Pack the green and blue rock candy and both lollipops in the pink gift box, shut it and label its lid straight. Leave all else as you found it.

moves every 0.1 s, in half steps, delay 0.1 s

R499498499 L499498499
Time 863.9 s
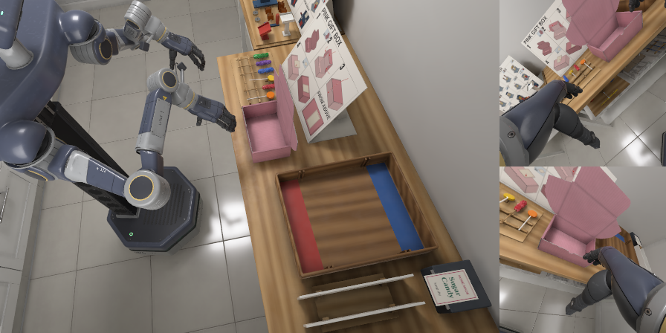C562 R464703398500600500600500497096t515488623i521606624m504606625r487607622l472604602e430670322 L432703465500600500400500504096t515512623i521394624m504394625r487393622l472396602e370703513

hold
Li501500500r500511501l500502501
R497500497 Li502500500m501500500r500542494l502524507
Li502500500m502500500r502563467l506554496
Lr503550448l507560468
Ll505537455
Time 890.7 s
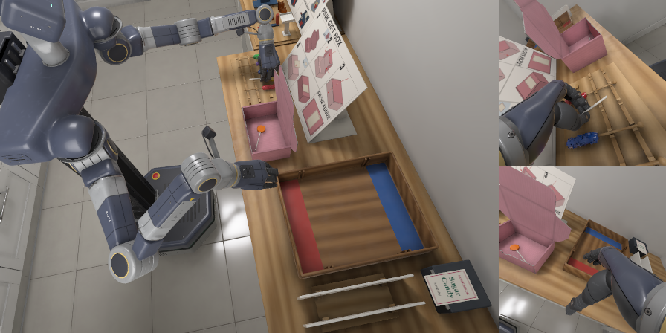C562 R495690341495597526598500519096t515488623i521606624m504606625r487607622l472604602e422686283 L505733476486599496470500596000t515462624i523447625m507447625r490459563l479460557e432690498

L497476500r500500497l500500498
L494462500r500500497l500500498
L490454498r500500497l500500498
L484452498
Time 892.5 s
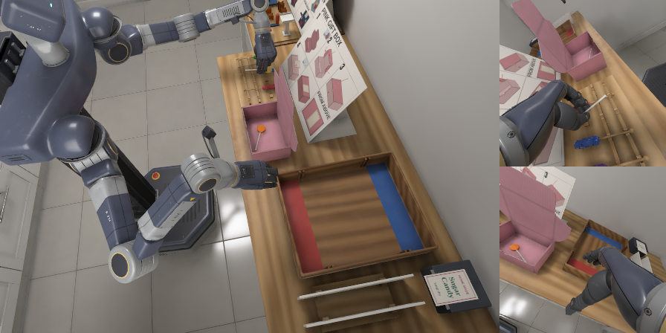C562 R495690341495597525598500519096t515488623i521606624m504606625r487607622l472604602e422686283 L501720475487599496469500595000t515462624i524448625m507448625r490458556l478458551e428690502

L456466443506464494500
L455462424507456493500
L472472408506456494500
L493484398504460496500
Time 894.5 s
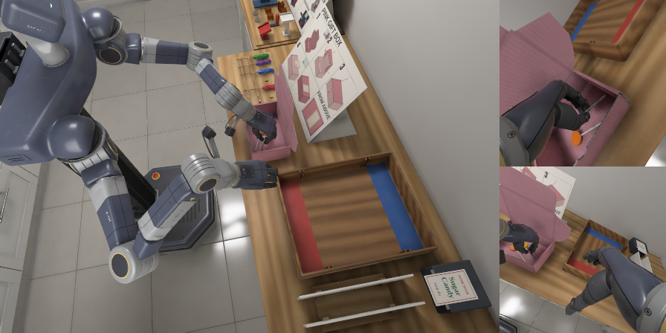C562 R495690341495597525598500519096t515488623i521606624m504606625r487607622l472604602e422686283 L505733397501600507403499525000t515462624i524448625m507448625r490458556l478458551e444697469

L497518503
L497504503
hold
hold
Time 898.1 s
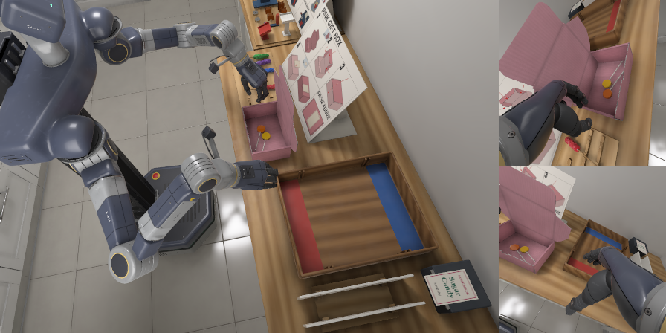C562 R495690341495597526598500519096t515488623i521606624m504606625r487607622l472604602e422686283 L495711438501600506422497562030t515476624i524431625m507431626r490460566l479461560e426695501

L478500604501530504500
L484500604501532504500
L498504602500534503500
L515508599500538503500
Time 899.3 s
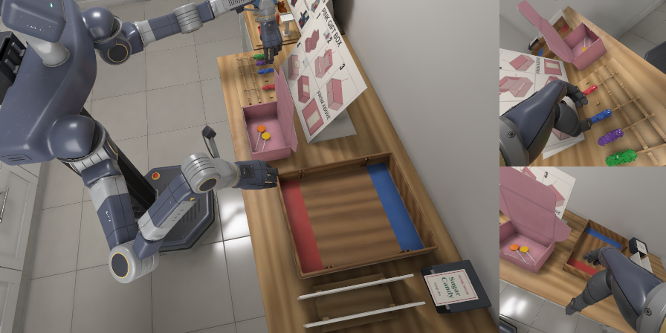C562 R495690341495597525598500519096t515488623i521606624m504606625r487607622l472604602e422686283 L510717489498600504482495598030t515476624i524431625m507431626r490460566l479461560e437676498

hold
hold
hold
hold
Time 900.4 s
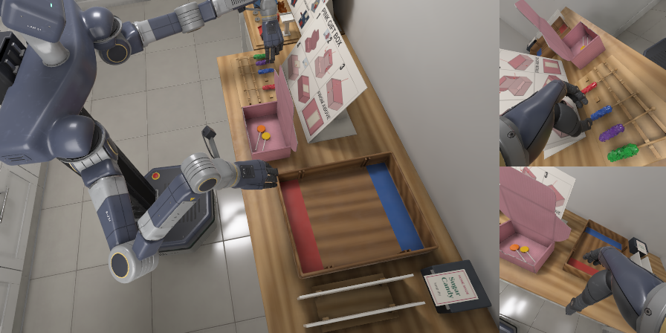C562 R495690341495597525598500519096t515488623i521606624m504606625r487607622l472604602e422686283 L510717490499600505483495598030t515476624i524431625m507431626r490460566l479461560e436677498

L470544495500504500500e476536518
L475546497499504499500
L483542497
L493536498
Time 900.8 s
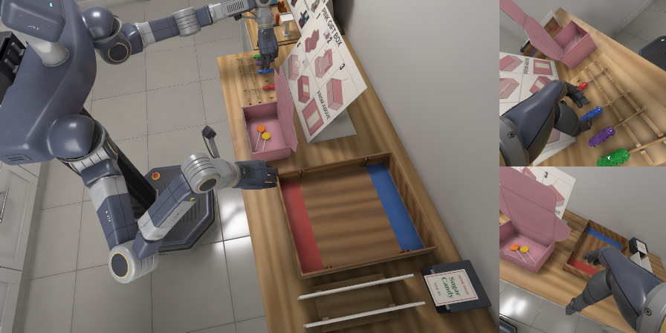C562 R495690341495597525598500519096t515488623i521606624m504606625r487607622l472604602e422686283 L505727489499600505486495599030t515476624i524431625m507431626r490460566l479461560e431685501

L497532500
L497528500
L497516500
hold
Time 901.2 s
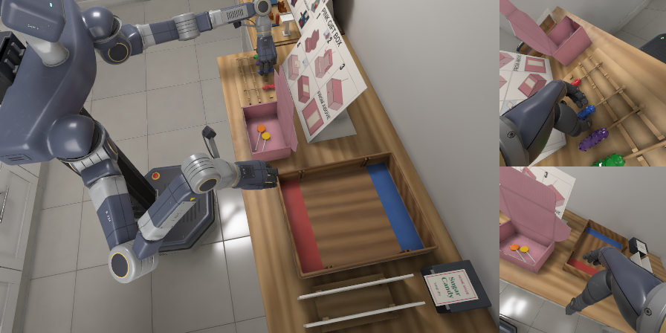C562 R495690341495597525598500519096t515488623i521606624m504606625r487607622l472604602e422686283 L505734489499600505486495599030t515476624i524431625m507431626r490460566l479461560e431687501

hold
Lt500497500i500504500m500505500
Lt500496500i500505500m500506500
Li500505500m500506500
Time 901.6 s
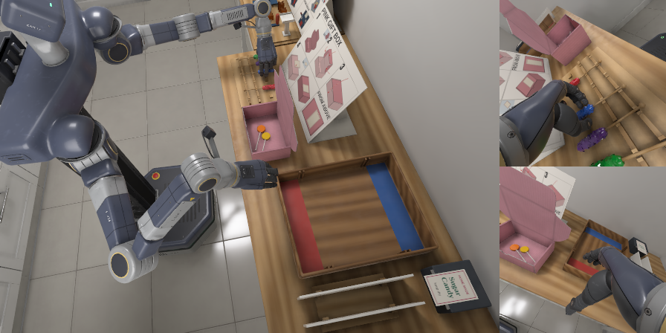C562 R495690341495597525598500519096t515488623i521606624m504606625r487607622l472604602e422686283 L505734489500600505486495599024t515473624i524434625m507435626r490460566l479461560e431687501

Lt500497500i500505500m500506499
Lt500497500i500505500m500506499
Lt500497500i500505500m500505500
Lt500501500i500505500m499500500
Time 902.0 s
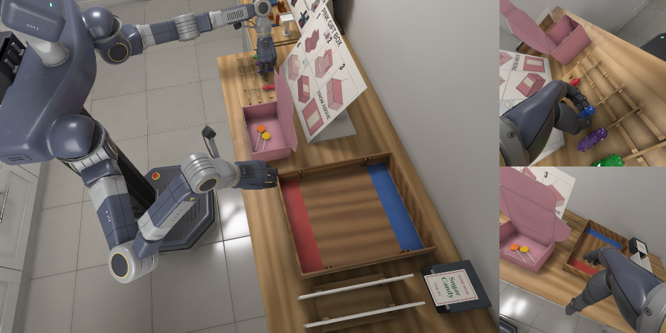C562 R495690341495597525598500519096t515488623i521606624m504606625r487607622l472604602e422686283 L505734489500600505486495599016t515471624i524439626m507441625r490460566l479461560e431687501

Lt500497499i500501499m499501499
Lt501492498i499502498m499503498r500500498l500499498
Lt501487497i499504498m500505498r500500497l501500497
L497496500r500500497l501500497
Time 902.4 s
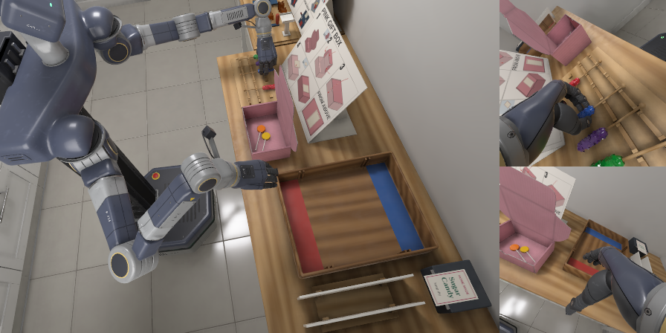C562 R495690341495597525598500519096t515488623i521606624m504606625r487607622l472604602e422686283 L505734489500600505486495599015t515470624i524440625m506441625r490460564l479461558e431687501

L497482500m500505498r500500497l501500497
L496464499i499506499m500506498r500500497
L492454497t500490497i499506498r500500497l500500498
L486452497r500500497l500500498
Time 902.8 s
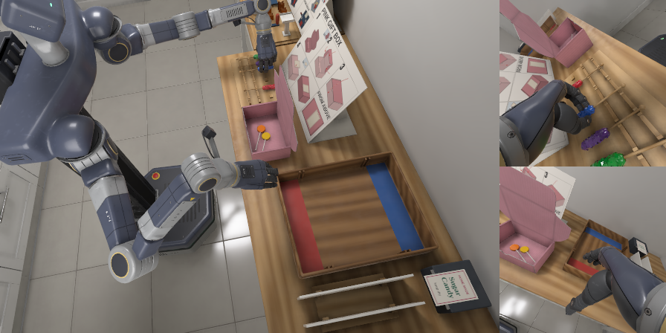C562 R495690341495597525598500519096t515488623i521606624m504606625r487607622l472604602e422686283 L504728488500600505486495599014t515470624i524440625m507441625r490460561l479461555e430686502

L482458498
L482468498t501490497r500499497l500499498e491490514
L487484498
hold
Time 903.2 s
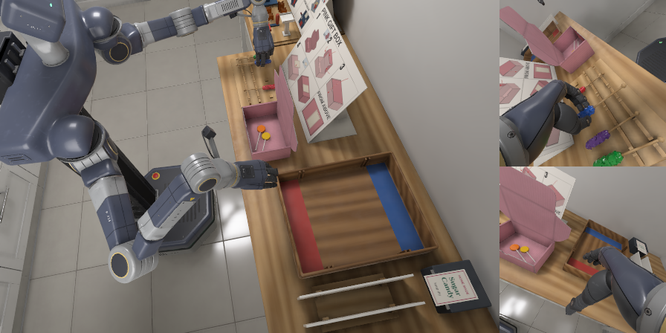C562 R495690341495597525598500519096t515488623i521606624m504606625r487607622l472604602e422686283 L501721488500600505486495599014t515470624i524440625m507441625r490459558l479460552e428684505

Lr499499499l500499499
L499498499
L496496496500498500500
L486490480499488499500i499504499r500498499l500499499
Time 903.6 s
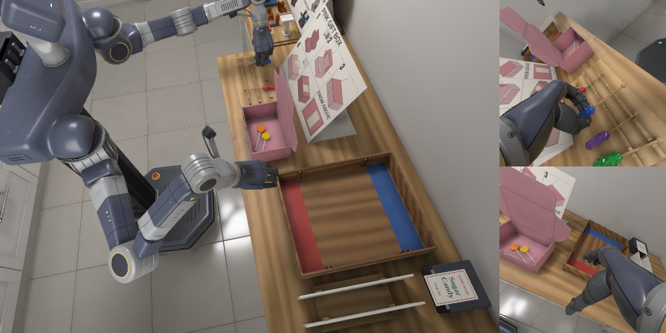C562 R495690341495597525598500519096t515488623i521606624m504606625r487607622l472604602e422686283 L501721488499600505486495599014t515470624i524440625m507441625r490459557l478459552e428685505

L477482461497474494500
L467472443493462490500
L462468429492454489500
L467470423492450489500
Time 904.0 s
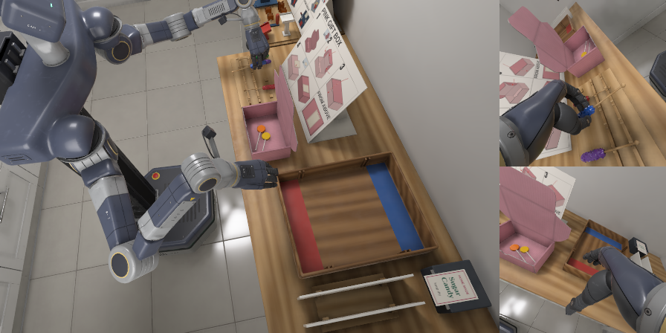C562 R495690341495597525598500519096t515488623i521606624m504606625r487607622l472604602e422686283 L495716476505600502460500592014t515470624i524440625m507441625r490457556l478458551e416695509

L477476422492450489500e460542499
L489482419490450490500e476534493
L500488419490450490500e492530486
L509494420490450487500
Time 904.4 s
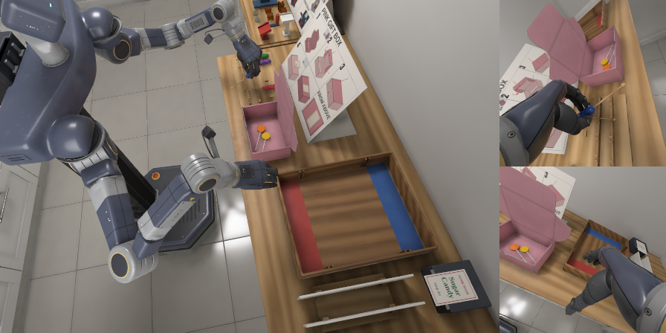C562 R495690341495597525598500519096t515488623i521606624m504606625r487607622l472604602e422686283 L493712458513599499429510569014t515470624i524440625m507441625r490457556l478458551e411704507

L514498420490450487500
L518498418492450489500
L520498420492450489500
L520498420490450487500
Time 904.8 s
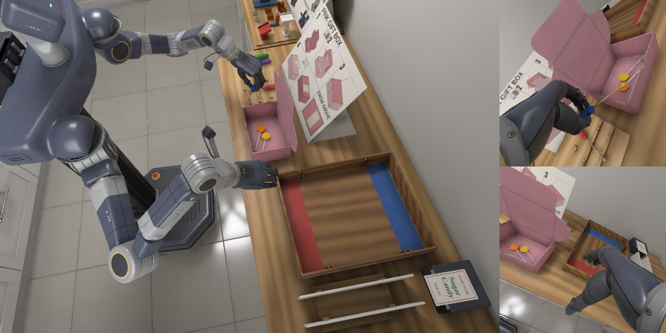C562 R495690341495597525598500519096t515488623i521606624m504606625r487607622l472604602e422686283 L498712440522598500409521537014t515470624i524440625m507441625r490457556l478458551e417708499

L518498418490450487500
L520498420492450489500e566496428
L521504421493450487500e565490421
L524522433493456487500
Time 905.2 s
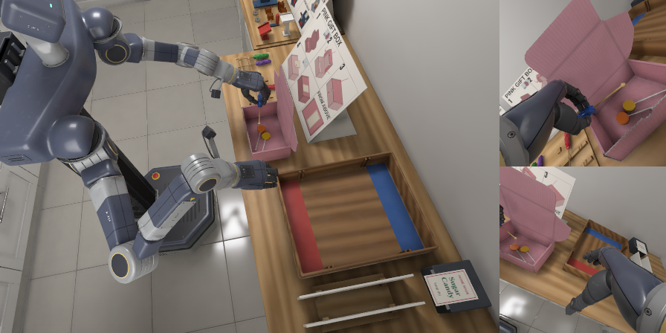C562 R495690341495597525598500519096t515488623i521606624m504606625r487607622l472604602e422686283 L503712422530595503405530500014t515470624i524440625m507441625r490457556l478458551e431708483

L524544449494466491500
L523564475497480494500
L520572498
L515564507e482518504
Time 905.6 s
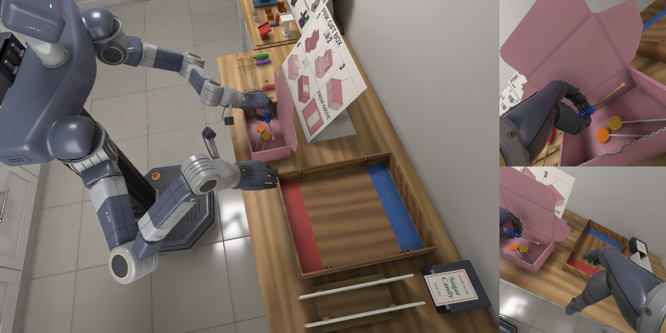C562 R495690341495597526598500519096t515488623i521606624m504606625r487607622l472604602e422686283 L508725415534594506408534483014t515470624i524440625m507441625r490457556l478458551e432713474

L513550507e489510505
L510540504
L506530503
L501516501t501490498m499506497
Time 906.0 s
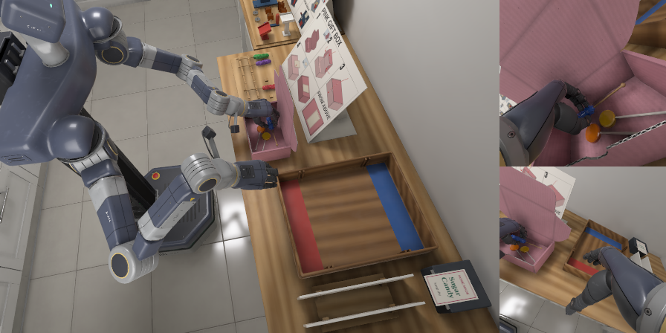C562 R495690341495597526598500519096t515488623i521606624m504606625r487607622l472604602e422686283 L511734416534594506408534483014t515470624i524440625m507441625r490457556l478458551e429715474

hold
hold
hold
hold
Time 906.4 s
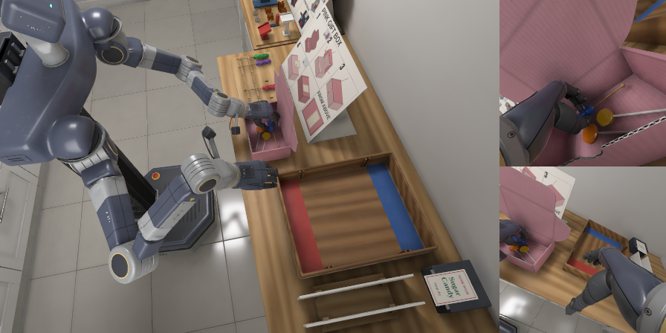C562 R495690341495597526598500519096t515488623i521606624m504606625r487607622l472604602e422686283 L511735416534594506408534483014t515470624i524440625m506441625r490457556l478458551e429715474

hold
L499496504
hold
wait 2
Lt500495499i500502500m500503499
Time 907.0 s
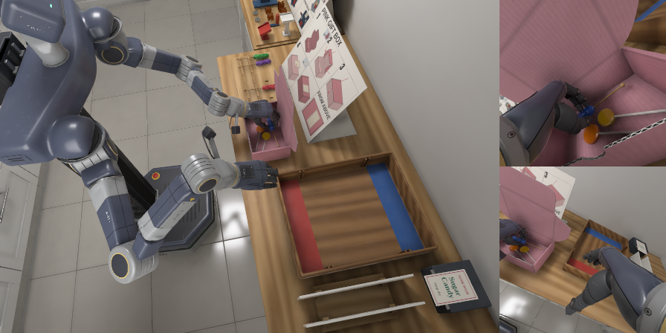C562 R495690341495597526598500519096t515488623i521606624m504606625r487607622l472604602e422686283 L511735416534594506408534483014t515470624i524440625m506441625r490457556l478458551e429715474

Lt500499500i500501500m500501500
Lt500501500i500499500m500498500
Lt500503500i500497500m500497500
Lt500504500i500496500m500496500
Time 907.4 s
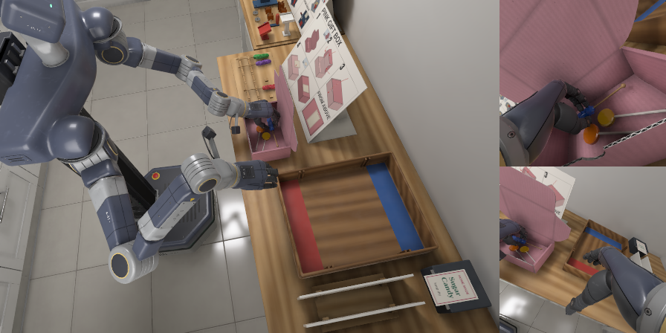C562 R495690341495597526598500519096t515488623i521606624m504606625r487607622l472604602e422686283 L511735416534594506408534483018t515472624i524438626m506439625r490457556l478458551e429715474

Lt500505500i500493500m500492500r500501502l500501501
Lm500492500r500500504l501503503
Lm500493500r500501504l500501504
L499500501r500502506l500501503
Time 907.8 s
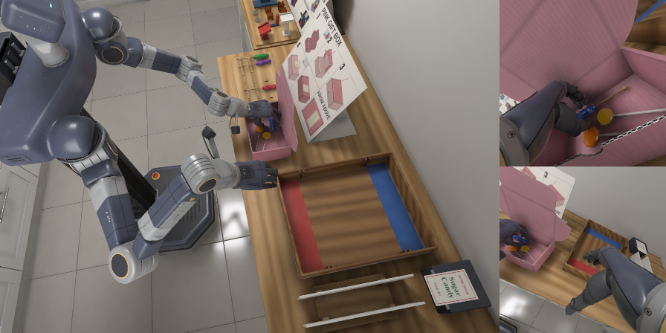C562 R495690341495597526598500519096t515488623i521606624m504606625r487607622l472604602e422686283 L511735416534594506408534483030t515476624i524432626m506431625r490458559l478460554e429715474

Lm500497500r500502505l501501505
L494486500t500502500r500501504
L489462500m501499500l501500504
L483440500t500499500m500501500r500500502
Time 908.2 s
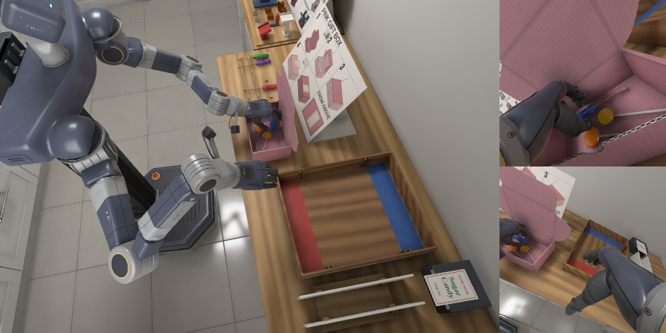C562 R495690341495597526598500519096t515488623i521606624m504606625r487607622l472604602e422686283 L510731416534594506408535483032t515477624i524431626m506429625r490460565l479461559e430714474

L479424498m500502500l500500501e527470499
L474418508501504501500t500498500m500502500
L471422528504516501500
L469444555508528503500
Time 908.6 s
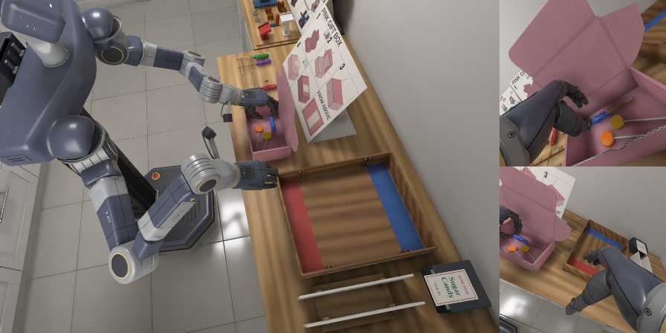C562 R495690341495597526598500519096t515488623i521606624m504606625r487607622l472604602e422686283 L505714418534594506407534489030t515475624i524431626m506431625r490460566l479461560e433709477

L466474580510542504500e445502587
L464492596513550504500e419506600
L464496598513552504500e409502593
L466498597513552504500e411494580
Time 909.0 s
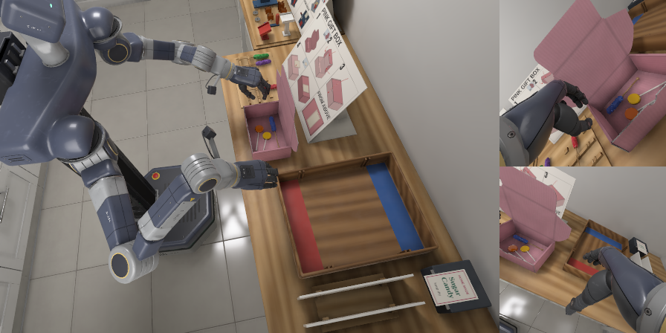C562 R495690341495597526598500519096t515488623i521606624m504606625r487607622l472604602e422686283 L498711437532595503408531525029t515475624i524431626m507431625r490460566l479461560e417710497

L467498596513552504500e415484571
L470500598514552506500
L477502603514552506500
L488504606511550506500
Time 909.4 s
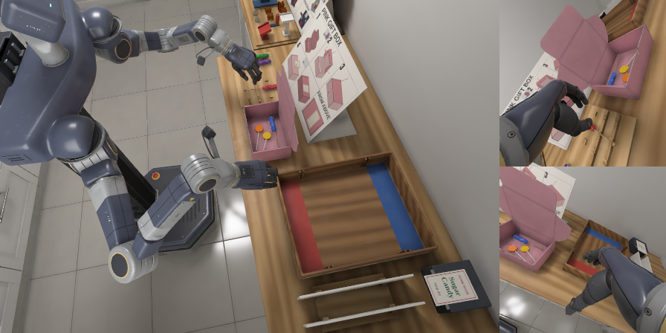C562 R495690341495597526598500519096t515488623i521606624m504606625r487607622l472604602e422686283 L492711459530595501425523561029t515475624i524431626m507431625r490460566l479461560e400705511

L502504606510548504500
L514506603511544503500
L525510601511542503500
L529512600510540504500
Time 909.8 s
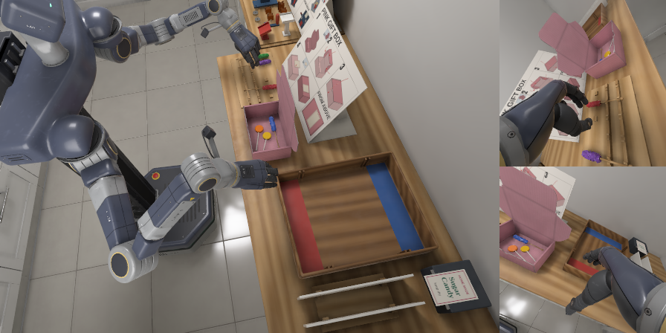C562 R495690341495597525598500519096t515488623i521606624m504606625r487607622l472604602e422686283 L495713482527596498449516585029t515475624i524431626m507431625r490460566l479461560e401699515

L532512600511538503500e555444505
L531510592510534502500e561438500
L527508583510530502500e564440491
L523508575510528502500e568440481
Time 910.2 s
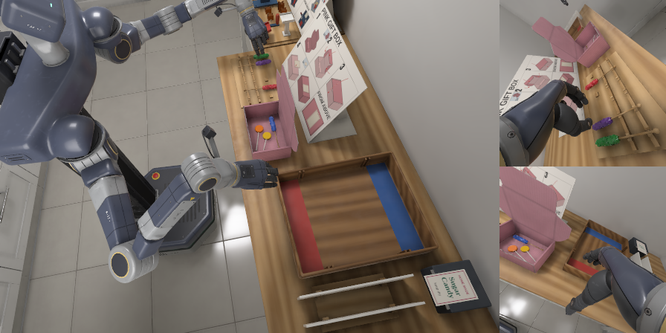C562 R495690341495597525598500519096t515488623i521606624m504606625r487607622l472604602e422686283 L502715502525597498473509596029t515475624i524431626m507431625r490460566l479461560e414686515

L519508563507522502500e565442476
L513506545504516501500
L505504526504510501500
L500500508
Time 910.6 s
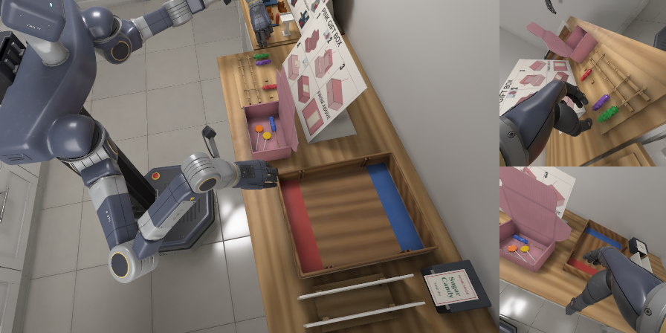C562 R495690341495597525598500519096t515488623i521606624m504606625r487607622l472604602e422686283 L505717513523597497487506599029t515475624i524431626m507431625r490460566l479461560e425676510

hold
hold
hold
hold
L497500497
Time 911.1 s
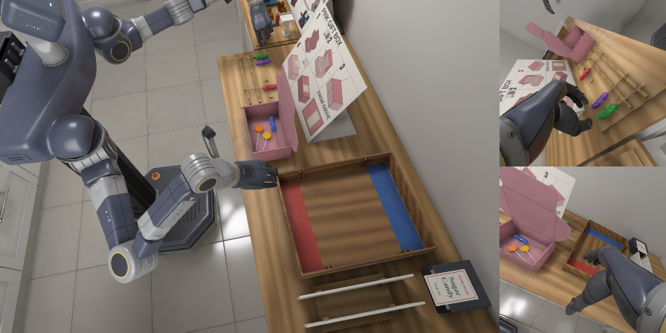C562 R495690341495597525598500519096t515488623i521606624m504606625r487607622l472604602e422686283 L505717513523597498487505599029t515475624i524431626m507431625r490460566l479461560e425676509

hold
hold
L487518498497500506500
L477536500493502513500
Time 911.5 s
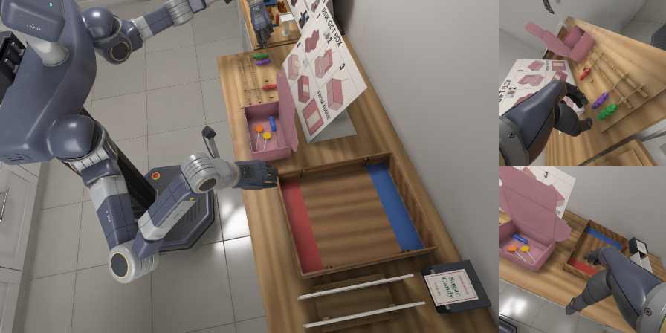C562 R495690341495597525598500519096t515488623i521606624m504606625r487607622l472604602e422686283 L504718513522598498486506599029t515475624i524431626m507431625r490460566l479461560e425676509

L475544500493502515500
L479544498494502514500
L484542498497502508500
L493536498
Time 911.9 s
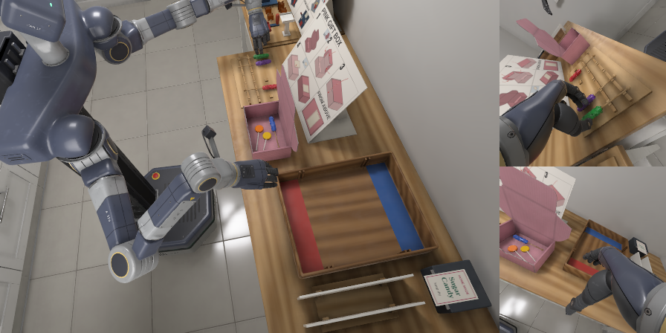C562 R495690341495597525598500519096t515488623i521606624m504606625r487607622l472604602e422686283 L500729513512599493487509599029t515475624i524431626m507431625r490460566l479461560e429678506

L496532499499500501500
L496528499
L499514499
hold
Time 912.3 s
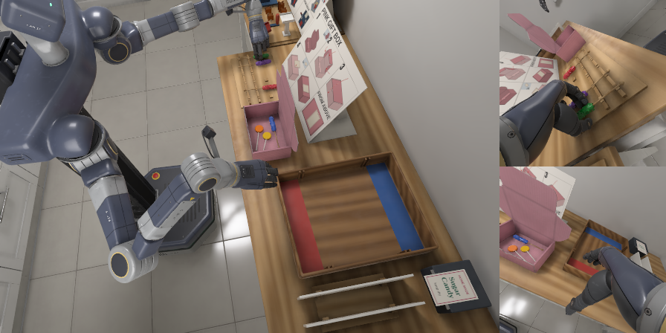C562 R495690341495597525598500519096t515488623i521606624m504606625r487607622l472604602e422686283 L500735513511599492487510599029t515475624i524431626m507431625r490460566l479461560e432678503

L496498499
Lt500496500i500505500m500504500
Lt500495500i500506500m500505500
Li500506500m500505500
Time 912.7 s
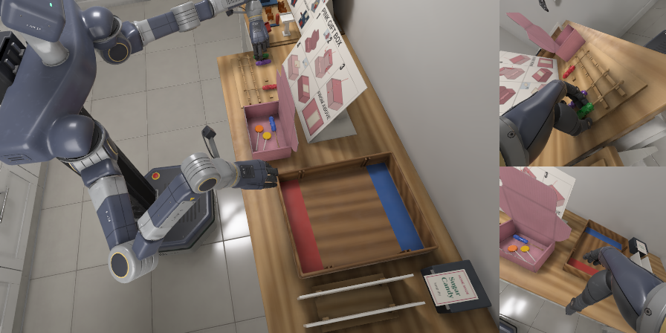C562 R495690341495597525598500519096t515488623i521606624m504606625r487607622l472604602e422686283 L500735513511599492487509599023t515472624i524435626m507434625r490460566l479461560e432678502

Lt500496500i500506500m500505500
Lt500496500i500506500m500505500
Lt500499500i500501499m500505500
L496498499t500501500m500505500
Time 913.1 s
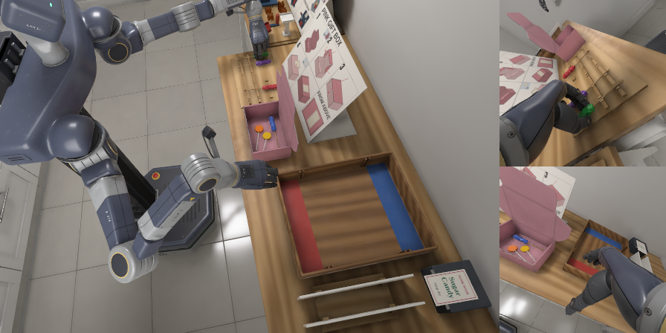C562 R495690341495597525598500519096t515488623i521606624m504606625r487607622l472604602e422686283 L500735513511599492487509599016t515470625i524438626m507439626r490460566l479461560e432678502

Lt500496499i499505499m500501500
Lt500491498i499508499m500502499r500500498l500500499
Lt501487496i499509498m499504497r500500497l501500497
L496496499t501487496i499509497m499505497r500500497
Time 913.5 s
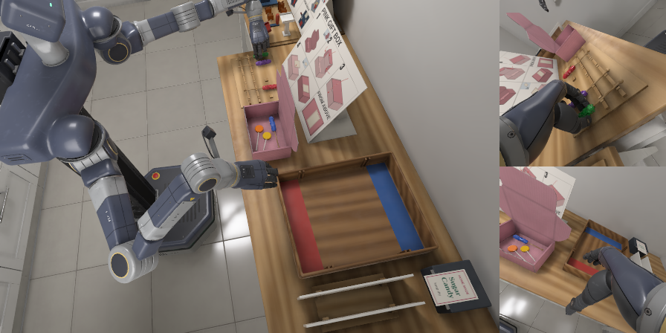C562 R495690341495597525598500519096t515488623i521606624m504606625r487607622l472604602e422686283 L500735513511599492487509599015t515469624i524439626m506440625r490460564l479461558e432678502

L496482499r500500497l501499497
L494464500r500500497l501500497
L490454498t501488497r500500497l500500498
L485452495r500500497l500500498
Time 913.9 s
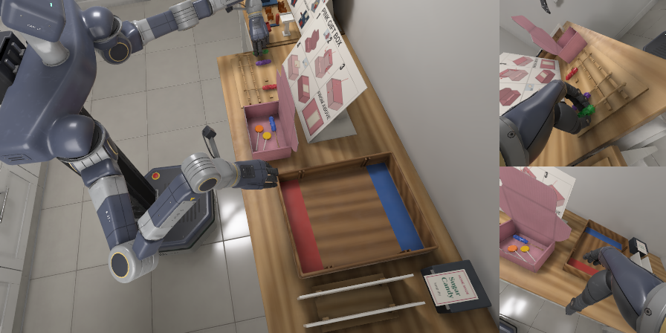C562 R495690341495597525598500519096t515488623i521606624m504606625r487607622l472604602e422686283 L500728513511599492487509599014t514469624i525440626m506440625r490460561l479461555e429678506

L480458494
L480468494500500500500t503487497i498507498r500499497l500499498
L487484496
hold
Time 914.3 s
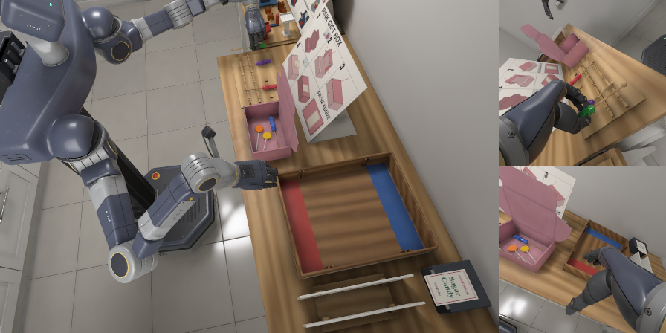C562 R495690341495597525598500519096t515488623i521606624m504606625r487607622l472604602e422686283 L496722512511599493487509599014t514469625i524440626m506440625r490459558l479460553e423679510

Lr499499499l500499499
hold
hold
Lr500499499l500499499
L496496499
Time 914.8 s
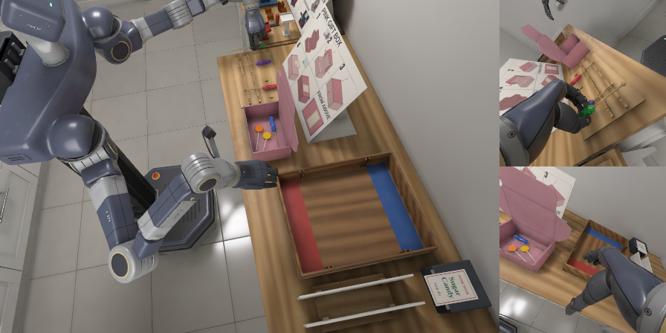C562 R495690341495597525598500519096t515488623i521606624m504606625r487607622l472604602e422686283 L496722512511599492487509599014t515469625i524440626m506440625r490458557l478459551e424679510

hold
hold
hold
L496494476500492500500e477512514
L494488450500484500500
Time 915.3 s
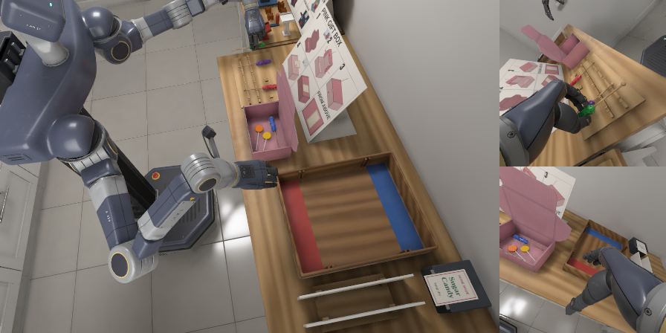C562 R495690341495597525598500519096t515488623i521606624m504606625r487607622l472604602e422686283 L496721511511599492486509599014t515469625i524440626m506440625r490458556l478458551e421681512

L490484426499478501500
L490478409497474500500
L489476402497470500500
L489476399497468500500e467534504
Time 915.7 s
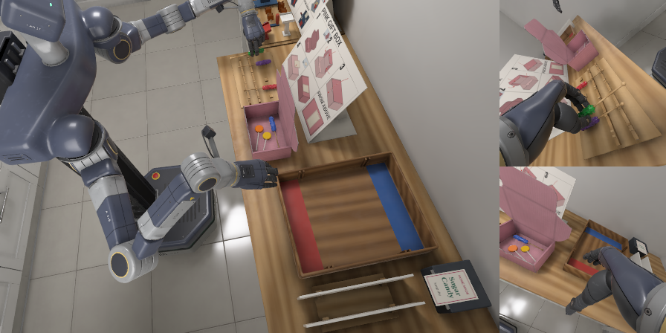C562 R495690341495597525598500519096t515488623i521606624m504606625r487607622l472604602e422686283 L495718494512599494469509595014t515469625i524440626m506440625r490458556l478458551e411691514

L491478398497468500500e476524501
L492480397496466501500e489518497
L495482397496462501500
L500486397497456503500
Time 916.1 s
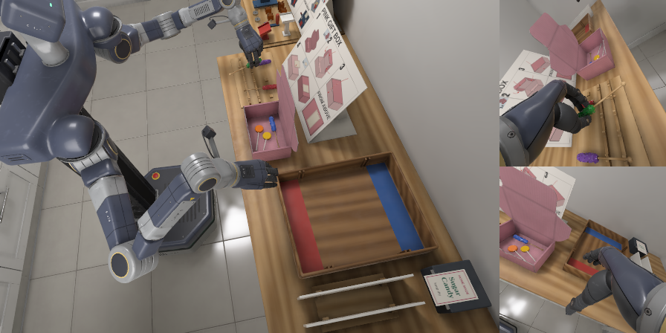C562 R495690341495597525598500519096t515488623i521606624m504606625r487607622l472604602e422686283 L493713472512599496446510583014t515469625i524440626m506440625r490458556l478458551e407696514

L507490401496452501500
L512494405496450501500
L512498408496448501500
L513498410496448501500
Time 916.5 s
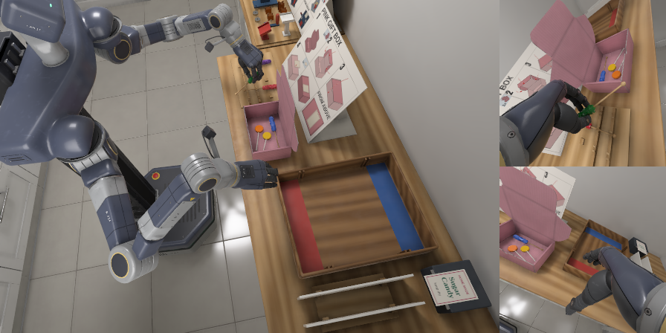C562 R495690341495597525598500519096t515488623i521606624m504606625r487607622l472604602e422686283 L495711450512599498419511558014t515469625i524440626m506440625r490458556l478458551e415696510

L514496411496448501500e573482455
L514496411496446501500e582478441
L514498411496446501500e586480422
L514500411496448501500e584480411
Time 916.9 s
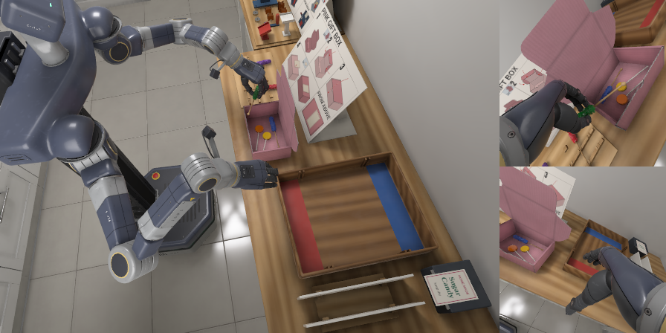C562 R495690341495597525598500519096t515488623i521606624m504606625r487607622l472604602e422686283 L499711430510599500403510522014t515469625i524440626m506440625r490458556l478458551e432692497

L516510415497450500500
L514524425497454500500
L511548451497470500500
L509568480499488501500e499526476
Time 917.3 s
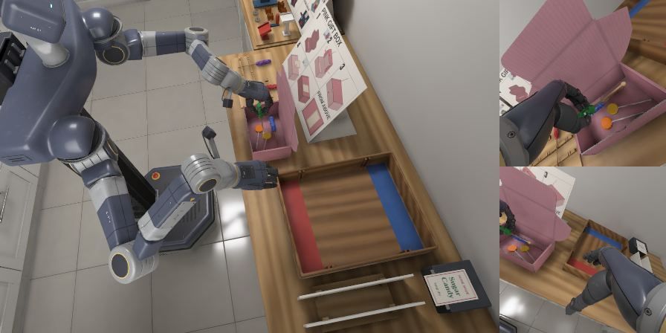C562 R495690341495597526598500519096t515488623i521606624m504606625r487607622l472604602e422686283 L502715413509600501401509487014t515469625i524440626m506440625r490458556l478458551e444691478

L504566499500496500500e489526497
L503554503e487524501
L503544503e490520501
L501534501
